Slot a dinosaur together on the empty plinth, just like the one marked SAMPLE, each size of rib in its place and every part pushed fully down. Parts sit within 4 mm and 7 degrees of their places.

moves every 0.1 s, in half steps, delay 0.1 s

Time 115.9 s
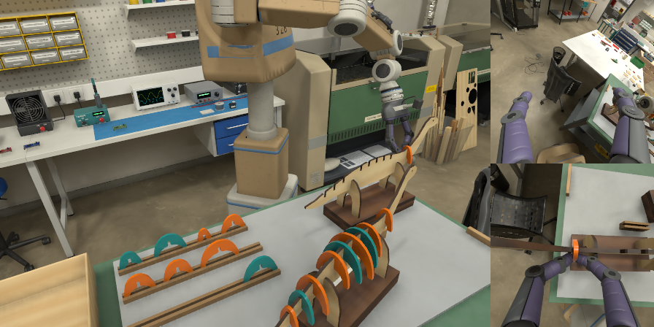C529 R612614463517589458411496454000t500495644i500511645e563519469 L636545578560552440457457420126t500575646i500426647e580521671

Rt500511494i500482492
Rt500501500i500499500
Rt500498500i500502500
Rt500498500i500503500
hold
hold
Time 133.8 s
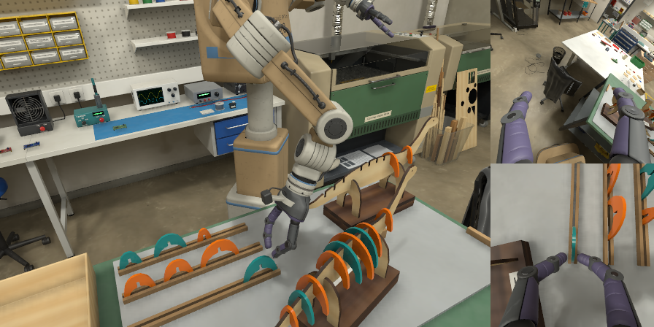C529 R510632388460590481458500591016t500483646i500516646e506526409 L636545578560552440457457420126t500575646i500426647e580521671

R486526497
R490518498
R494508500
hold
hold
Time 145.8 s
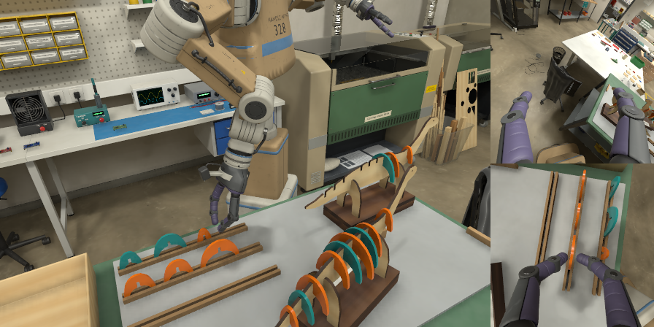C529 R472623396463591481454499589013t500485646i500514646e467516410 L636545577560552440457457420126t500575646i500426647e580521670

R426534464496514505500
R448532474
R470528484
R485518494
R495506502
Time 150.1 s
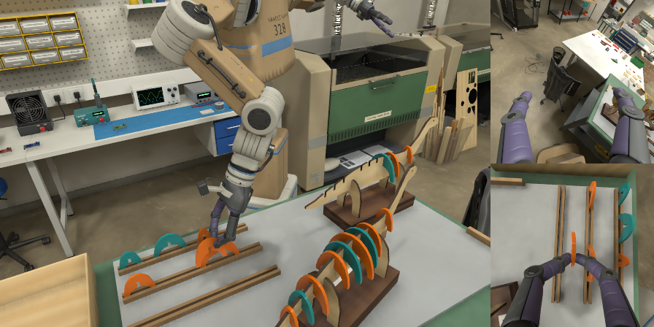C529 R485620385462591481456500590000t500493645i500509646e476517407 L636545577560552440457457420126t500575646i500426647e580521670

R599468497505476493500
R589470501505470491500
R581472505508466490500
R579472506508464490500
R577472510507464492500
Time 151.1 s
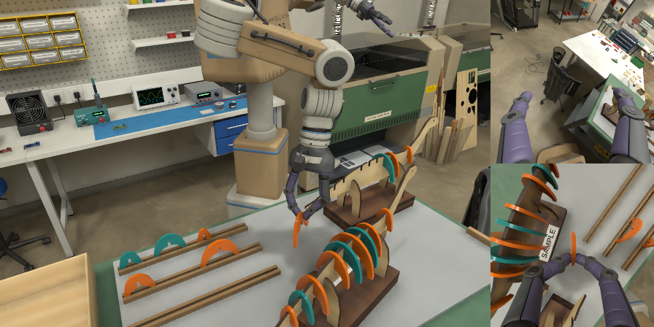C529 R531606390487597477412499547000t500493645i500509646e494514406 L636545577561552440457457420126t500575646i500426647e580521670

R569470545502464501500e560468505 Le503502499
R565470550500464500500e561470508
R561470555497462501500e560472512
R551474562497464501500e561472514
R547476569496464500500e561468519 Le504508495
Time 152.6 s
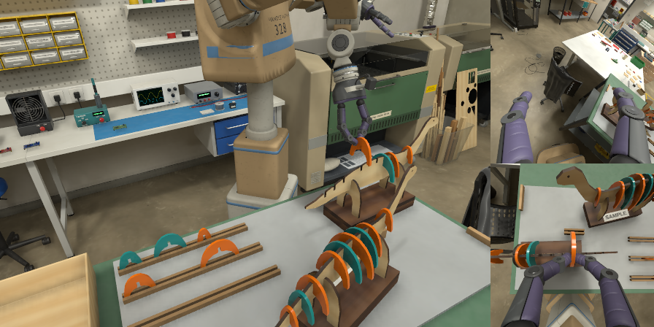C529 R569592441516589458410496457000t500493645i500509646e546492435 L636545578561552440458457420126t500575646i500426647e580521671

R509554516501496498500
R500550504501498498500
R496534500
R496518500
hold
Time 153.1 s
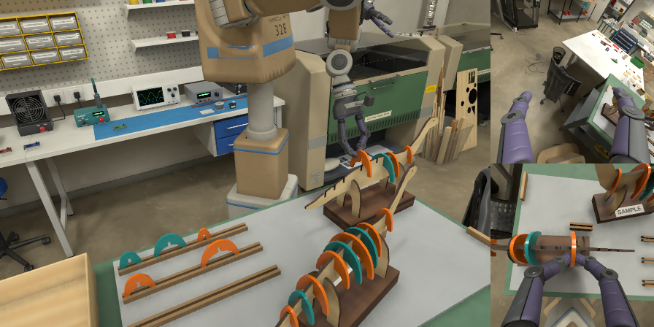C529 R571603443518589458411497455000t500493645i500509646e551501438 L636545578560552440457457420126t500575646i500426647e580521671

hold
R496498499
hold
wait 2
R495498496
R493498495
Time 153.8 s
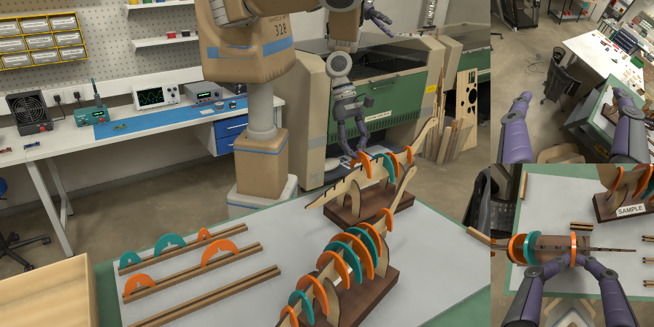C529 R571603443518589458411497455000t500493645i500509646e551501438 L636545578560552440457457420126t500575646i500426647e580521671

hold
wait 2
R498500499
R498504499
R498506499499500502500
R498506499
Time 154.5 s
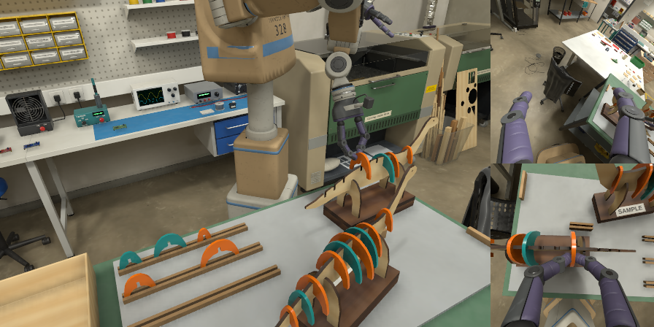C529 R571604443517589458411496455000t500493645i500509646e551502438 L636545578560552440457457420126t500575646i500426647e580521671

R498508499
R496508499
R496508499
R496508499
R496508499
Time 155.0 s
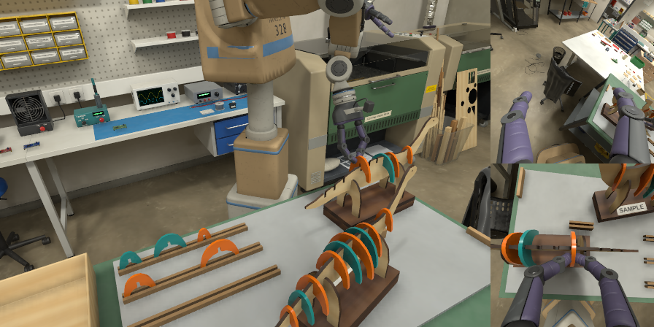C529 R571607443517589458411496455000t500493645i500509646e551504438 L636545578560552440457457420126t500575646i500426647e580521671

R496508499
R498508499
R498508499
R496508499
R496508499
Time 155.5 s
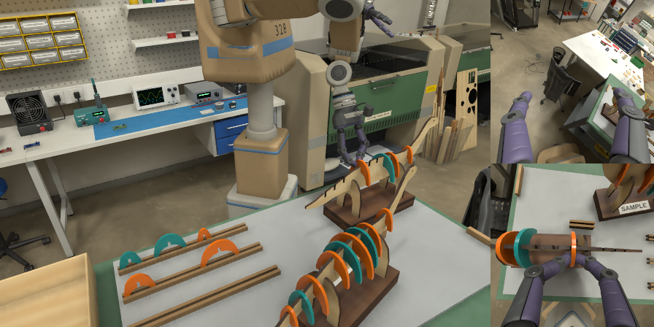C529 R571609443517589458411496455000t500493645i500509646e552507439 L636545578560552440457457420126t500575646i500426647e580521671

R496508499
R496506499
R496504499
hold
hold
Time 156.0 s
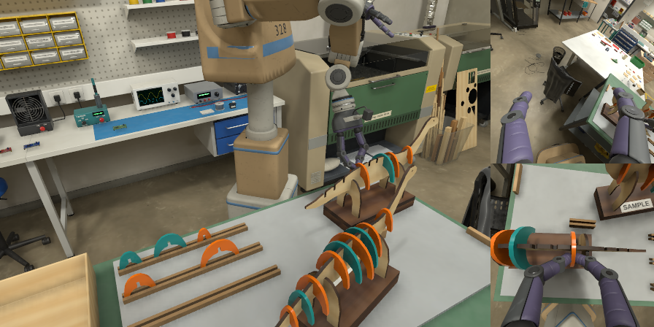C529 R571611443517589458411496455000t500493645i500509646e552508439 L636545578560552440457457420126t500575646i500426647e580521671

Rt500519490i500468480
Rt500508496i500486493
Rt500499500i500501500
Rt500497500i500503500
Rt500496500i500504500
hold
Rt500497500
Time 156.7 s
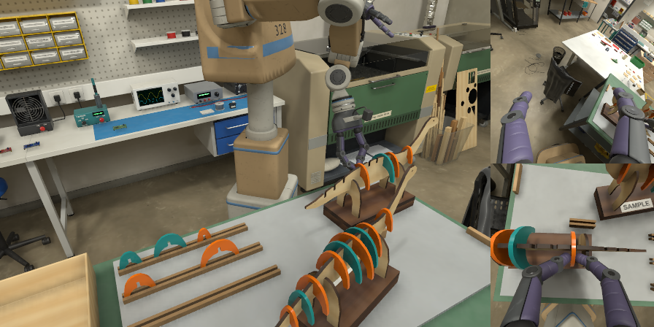C529 R571611443517589458411496455007t500489645i500512647e552508439 L636545578560552440457457420126t500575646i500426647e580521671

hold
Rt500498500i500501500
R493486506
R488470510
R470464506500502500500
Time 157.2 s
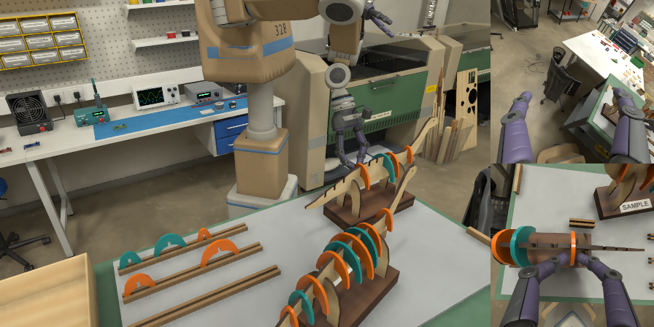C529 R569608444517589458411496455012t500486645i500514647e552506439 L636545578560552440457457420126t500575646i500426647e580521671

R452470492502504501500
R431482474506512502500
R417494458507522503500t500499501
R417504454512530502500e444494438
R424506457512534502500e435496435
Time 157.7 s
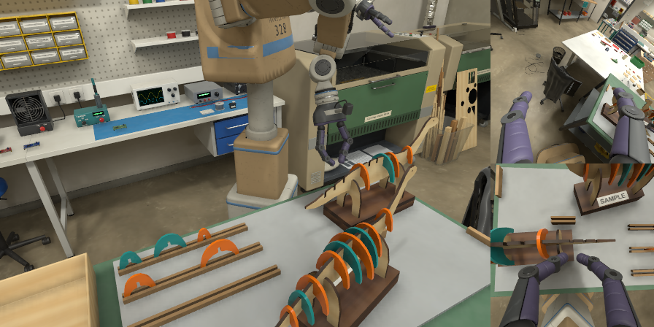C529 R552605437510592462405497469013t500485646i500514647e542502428 L636545578560552440457457420126t500575646i500426647e580521670

R430508459512534502500e423510433
R430510459512536502500e408518431
R431510461512536502500e405516441
R431508463511534500500e396522448
R426510464509536499500e391528455
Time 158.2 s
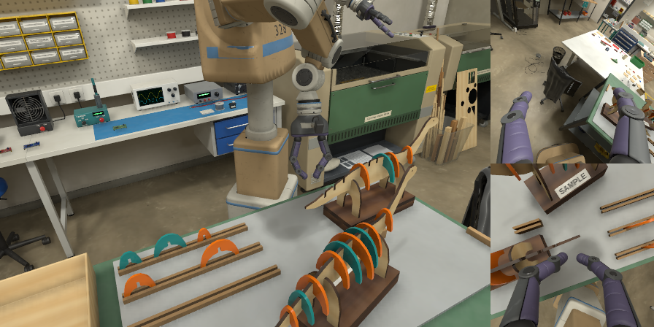C529 R534608426498596471400498500013t500485646i500514647e518506411 L636545578560552440457457420126t500575646i500426647e580521671

R425510466507536498500e389528465
R424510469505538498500e393522479
R423510473503538499500e398524487
R421512477500536500500e403526496
R420512479498536499500e406524505
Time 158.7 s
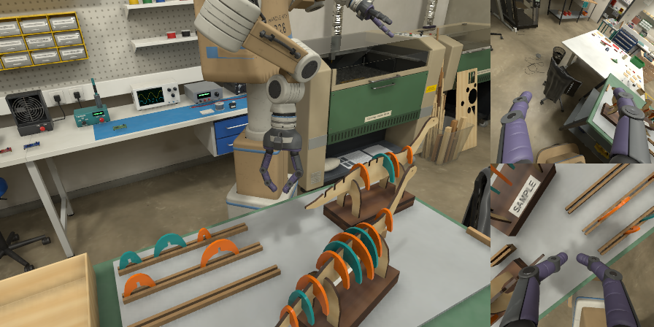C529 R513612418490597477406498534013t500485646i500514647e488513406 L635545578560552440457457420126t500575646i500426647e580521671

R422510481496536499500
R418510484496536500500
R419510489494538504500
R419510493494538504500
R420510496492536505500
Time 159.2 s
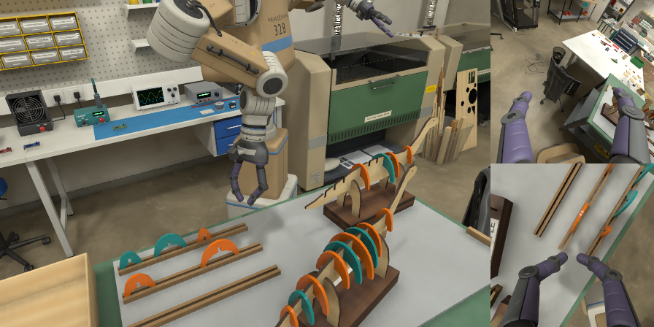C529 R490615414480596479426499567013t500485646i500514647e468516409 L636545577560552440457457420126t500575646i500426647e580521670

R420510496491534507500e474494507
R422512498493534508500e482490508
R420514498492536510500
R416518496492534510500
R408522495495530509500
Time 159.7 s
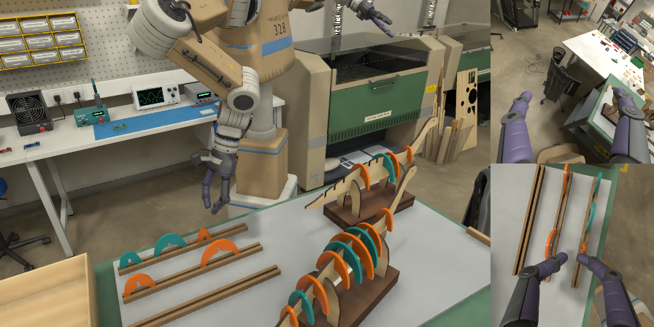C529 R470619413467592480448500585013t500485646i500514647e461514412 L636545578560552440457457420126t500575646i500426647e580521670

R410530494495522507500e485490505
R426534493497512503500e503492499
R451532494e513498494
R476526495e515506495
R490514498500500500500e508506496
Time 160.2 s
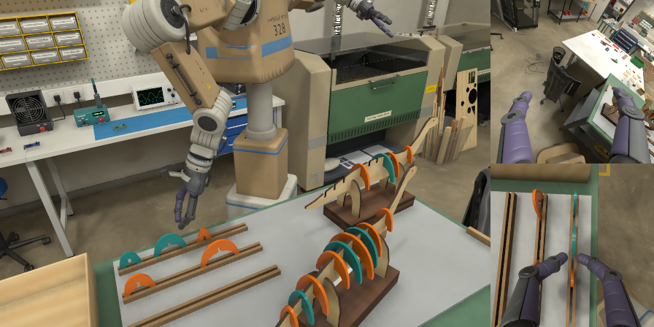C529 R454628411462590482457500590013t500485646i500514647e462513412 L635545577560552440457457420126t500575646i500426647e580521670

hold
hold
hold
R499498502
hold
R497502501t500499500i500502500
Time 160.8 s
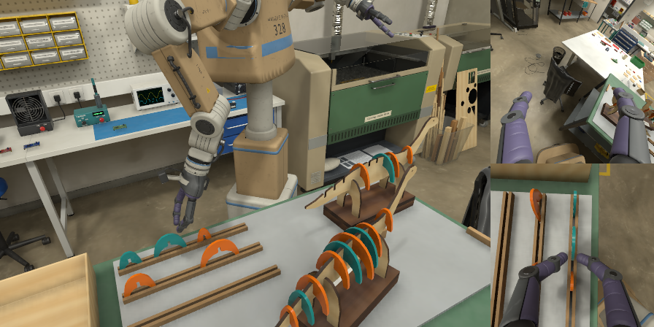C529 R453629411461590482458500591013t500485646i500514647e462514412 L635545578561552440457457420126t500575646i500426647e580521670

R492514499
R486526497
R485532494
R487528495
R490518498
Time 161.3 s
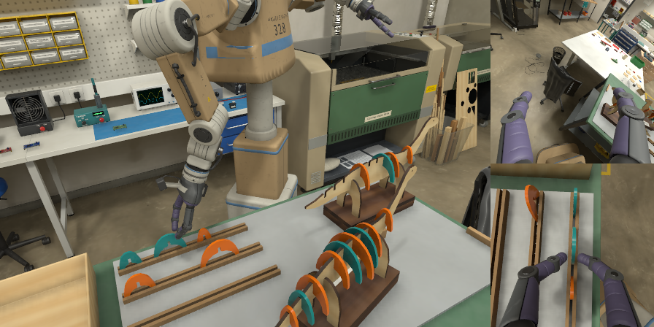C529 R451635410461590482457500591016t500484646i500516647e467518410 L636545577560552440457457420126t500575646i500426647e580521670

R493510502
hold
R497500501
hold
hold
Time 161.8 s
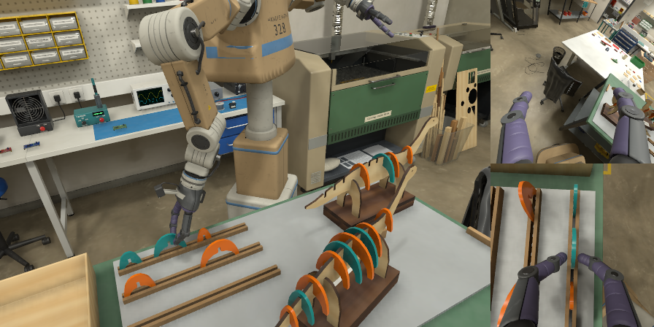C529 R450637410461590482457500591016t500484646i500516647e468519410 L636545577561552440457457420126t500575646i500426647e580521670

hold
R499496502
R500496504
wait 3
Rt500506500i500495500
hold
Rt500506500i500495500
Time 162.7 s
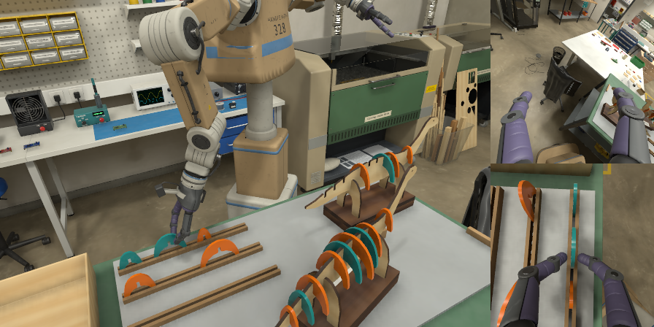C529 R450637410461590482458500591011t500487647i500514647e468519410 L636545577561552440457457420126t500575646i500426647e580521670

Rt500506500i500494500
Rt500506500i500495500
Rt500504498i500495498
Rt500512493i500481490
Rt500520487i500469480
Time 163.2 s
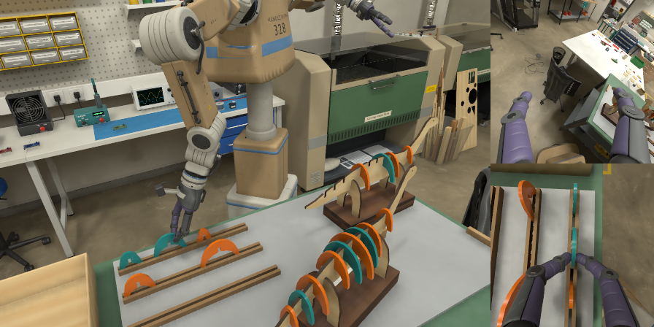C529 R450637410461590482458500591002t500492647i500511647e468519410 L636545578561552440457457420126t500575646i500426647e580521670

R499490502t500524485i500465477
R499472502
R504454501
R516442502
R537440503e483468506 Le500498500
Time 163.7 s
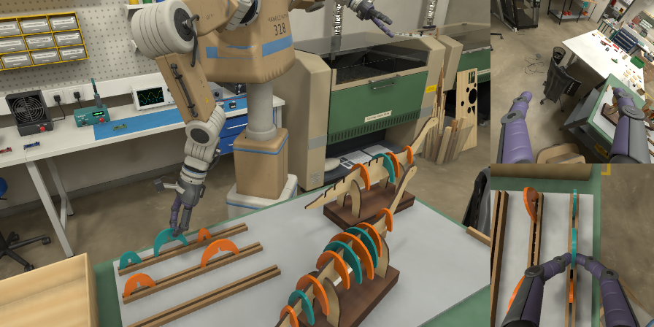C529 R451631410461590482458500591000t500493645i500509646e461513412 L635545577561552440457457420126t500575646i500426647e580521670

R568450506
R591462509
R602468506
R604470507500496500500
R601472510503486497500
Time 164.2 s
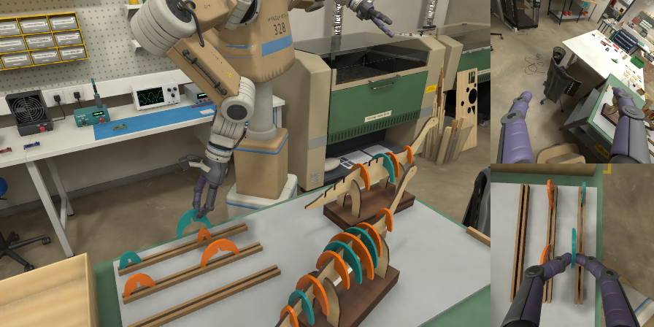C529 R472619411462591482457500590000t500493645i500509646e469516409 L636545577561552440457457420126t500575646i500426647e580521670

R598474513505478493500
R587476513505472491500
R578478514505468491500
R572480514507464492500e538498491
R568480513507464492500e539492493
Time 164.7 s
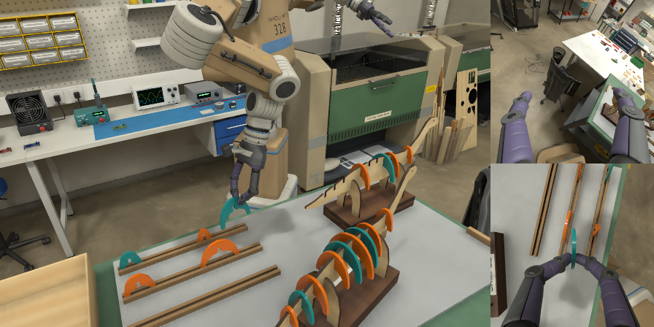C529 R498613415475594479434499575000t500493645i500509646e480519407 L636545578561552440457457420126t500575646i500426647e580521670

R568478513507466492500e538490495
R566478516508464495500e546486496
R566480516506464496500
R570480518505464498500
R569480522505464498500e565484503
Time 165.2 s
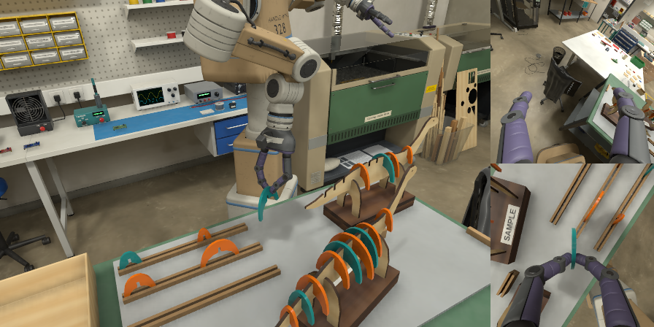C529 R516608418486596478415499552000t500493645i500509646e492516406 L636545578561552440457457420126t500575646i500426647e580521670

R568480523503464499500e570474503
R568478523501464498500e577468510
R567478527500464500500e582466516
R567478527497464501500e585462523
R565478531496464500500e587462530
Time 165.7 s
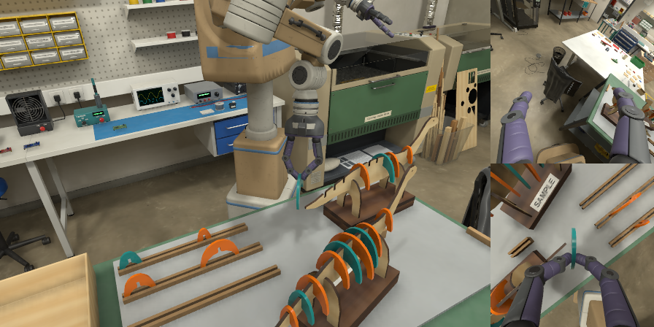C529 R535603424493597476402499521000t500493645i500509646e512507409 L636545578561552440457457420126t500575646i500426647e580521671

R563480532493464502500e585466536
R562480534493464502500e582468544
R559480535491464501500e576474548
R558480534490464498500e566480546
R558480534490466498500e562476551
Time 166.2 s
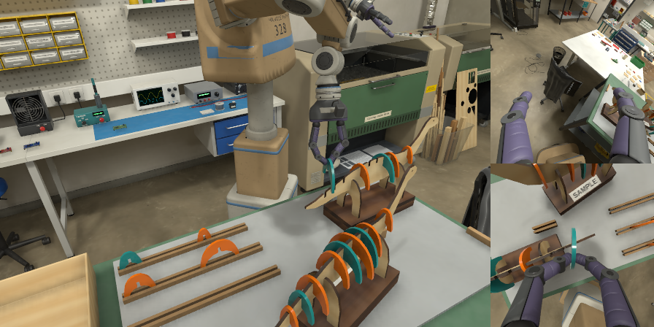C529 R554598434503594467401498484000t500493645i500509646e533499420 L636545578560552440458457420126t500575646i500426647e580521671

R559480535488466498500e564470563
R562480538487466495500e558474562
R566482540489470496500
R567490538493478497500
R556506532495484496500
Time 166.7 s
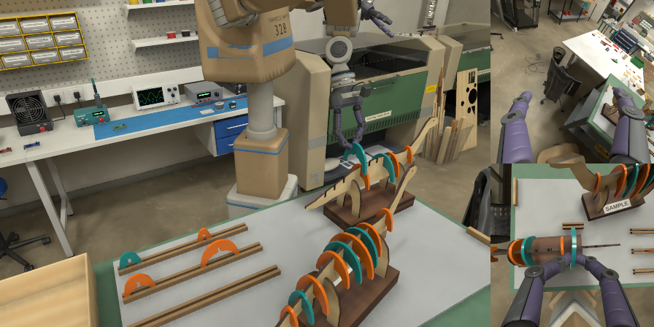C529 R570594443514591460409497459000t500493645i500509646e548495436 L636545578561552440458457420126t500575646i500426647e580521671

R532526518
R512536507t500522487i500465477
R502530501
R496518500
R496506500
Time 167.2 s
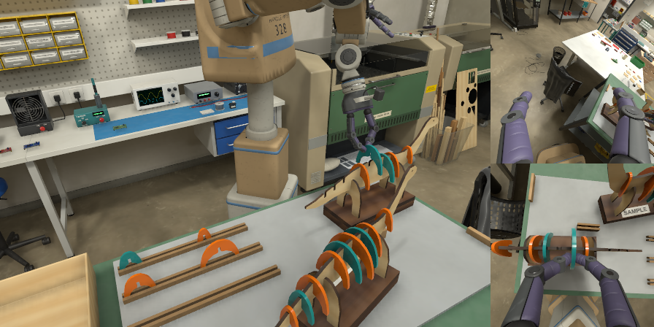C529 R577601446517590459411497455000t500493645i500509646e552501440 L636545578561552440457457420126t500575646i500426647e580521671

R496500499
hold
hold
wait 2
R494498498
R495498496
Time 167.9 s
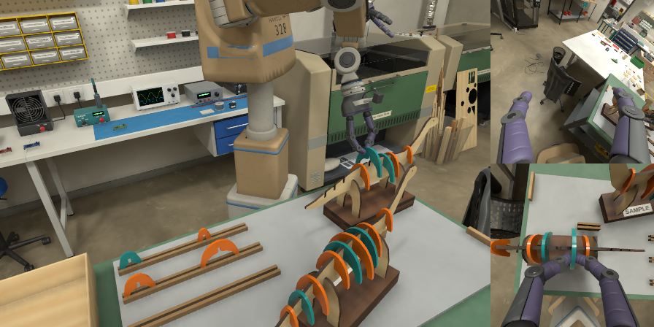C529 R577602446518590460411497455000t500493645i500509646e552501440 L636545578560552440457457420126t500575646i500426647e580521671

hold
hold
hold
R496500499499498502500
R497504501
R497508501
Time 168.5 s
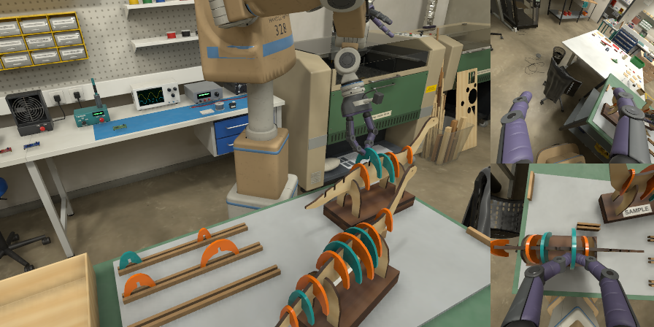C529 R577602446517590459411497454000t500493645i500509646e552502440 L636545578560552440457457420126t500575646i500426647e580521671

R496510499
R496510499
R496508499
R498508499
R498510499
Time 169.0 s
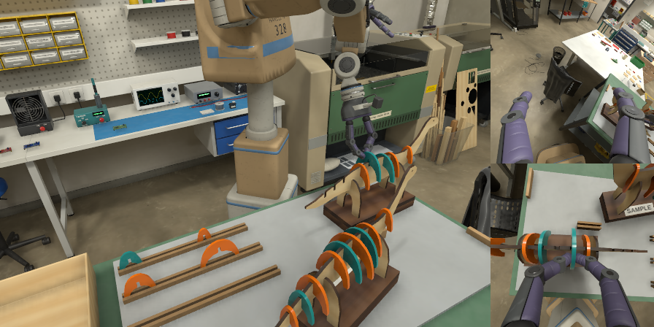C529 R577605446517590459411496454000t500493645i500509646e553504440 L636545578560552440457457420126t500575646i500426647e580521671

R496510500
R496510500
R496508499
R496508499
R496508499
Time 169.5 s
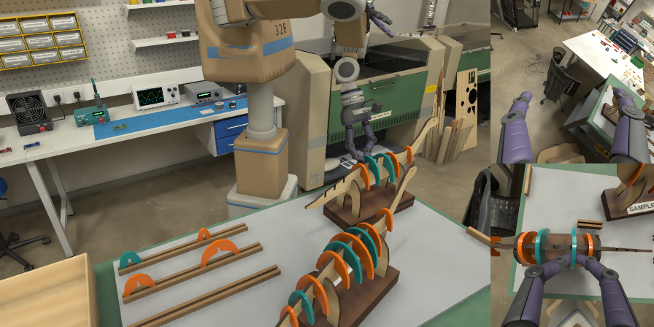C529 R577608446517590459411496454000t500493645i500509646e553507441 L636545578560552440457457420126t500575646i500426647e580521671

R496508499
R496506499
R498502499
hold
hold
